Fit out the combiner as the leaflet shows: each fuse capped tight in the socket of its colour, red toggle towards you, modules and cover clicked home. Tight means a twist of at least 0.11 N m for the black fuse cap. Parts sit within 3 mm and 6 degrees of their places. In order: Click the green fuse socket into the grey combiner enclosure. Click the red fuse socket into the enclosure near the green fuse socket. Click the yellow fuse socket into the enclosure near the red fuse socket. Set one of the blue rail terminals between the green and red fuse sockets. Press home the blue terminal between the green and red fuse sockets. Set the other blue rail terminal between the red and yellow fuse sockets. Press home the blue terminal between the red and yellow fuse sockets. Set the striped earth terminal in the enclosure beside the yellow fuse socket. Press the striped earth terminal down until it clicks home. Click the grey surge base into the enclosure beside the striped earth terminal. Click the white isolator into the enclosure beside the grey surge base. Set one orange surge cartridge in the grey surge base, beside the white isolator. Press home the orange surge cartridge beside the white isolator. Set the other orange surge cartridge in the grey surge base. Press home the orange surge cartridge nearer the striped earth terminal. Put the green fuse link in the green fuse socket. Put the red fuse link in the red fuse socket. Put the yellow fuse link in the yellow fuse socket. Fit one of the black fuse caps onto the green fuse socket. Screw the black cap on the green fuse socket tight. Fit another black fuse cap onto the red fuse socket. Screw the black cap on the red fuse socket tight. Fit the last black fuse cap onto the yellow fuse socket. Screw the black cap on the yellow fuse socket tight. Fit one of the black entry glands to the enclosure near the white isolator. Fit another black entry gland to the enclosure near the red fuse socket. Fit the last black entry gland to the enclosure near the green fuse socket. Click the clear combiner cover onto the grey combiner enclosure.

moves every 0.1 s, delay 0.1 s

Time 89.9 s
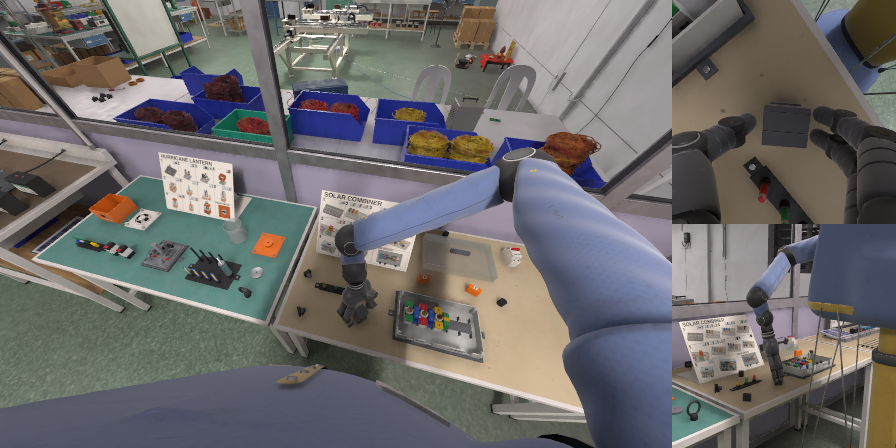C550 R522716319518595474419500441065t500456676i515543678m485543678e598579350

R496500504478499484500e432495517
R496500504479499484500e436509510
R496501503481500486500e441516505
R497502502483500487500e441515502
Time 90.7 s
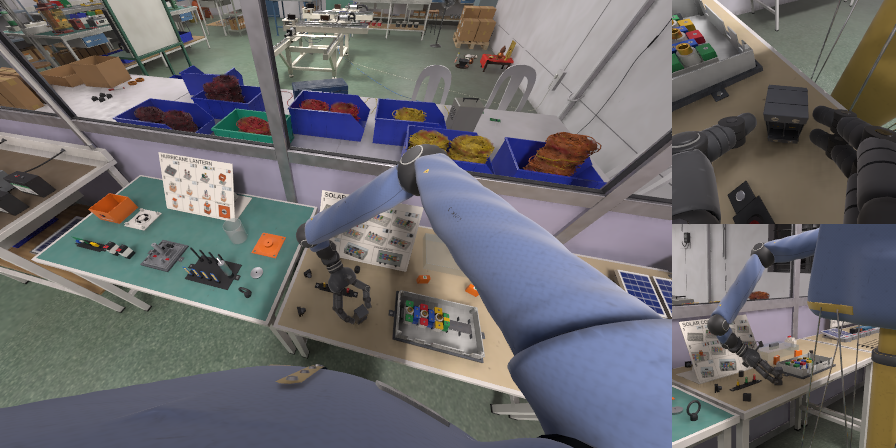C550 R521717320548559435420500440065t500456676i515543678m485543678e548582354

R500499500499500499500
R501499499
hold
hold
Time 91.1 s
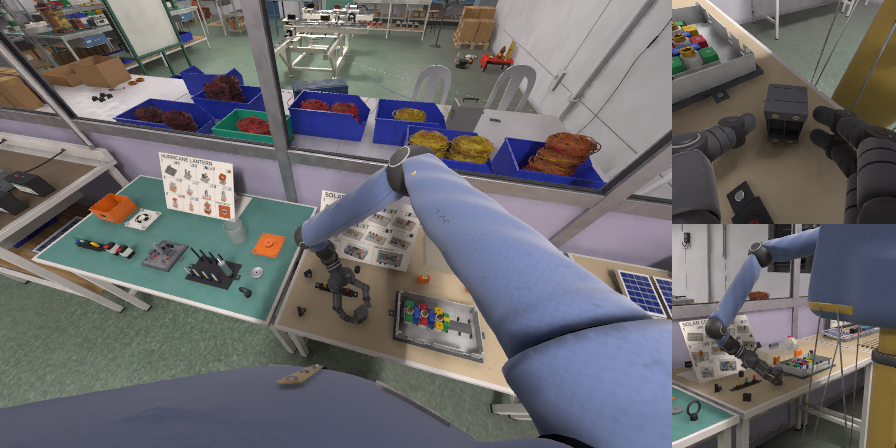C550 R521717320549557434420500440065t500456676i515543678m485543678e546582354

hold
R500499499
hold
hold
hold
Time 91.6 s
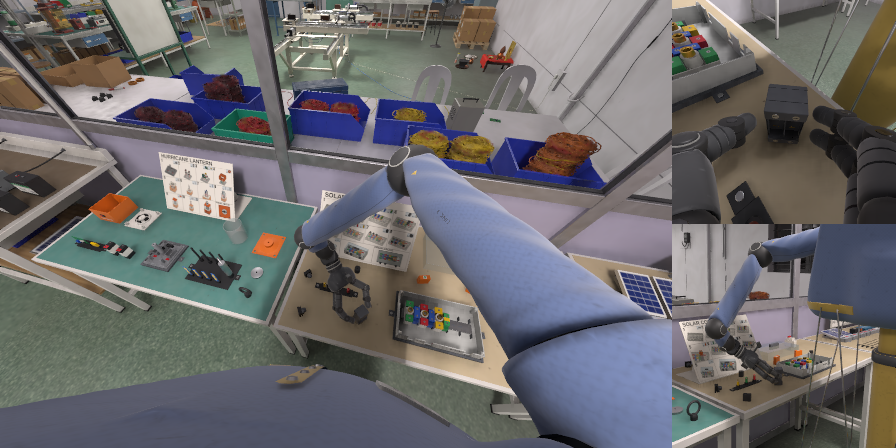C550 R522717320549557434420500440065t500456676i515543678m485543678e546582354

R501499496500502500500t500505500i500495500m500495500e500497501
R503500494500503500500t500509500i500491500m500491500e503494501
Rt500512500i500488500m500488500
Rt500511500i500488500m500488500
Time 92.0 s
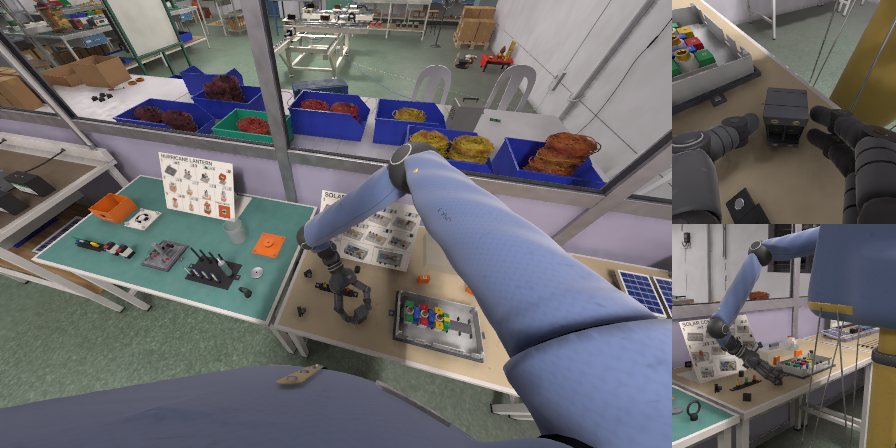C550 R522717319547557433418500443050t500463676i515536678m485536678e547580354

Rt500511500i500488500m500488500
Rt500505499i500495499m500495499
Rt500513496i500490497m500491497
R500499499t500523491i500483494m500484494
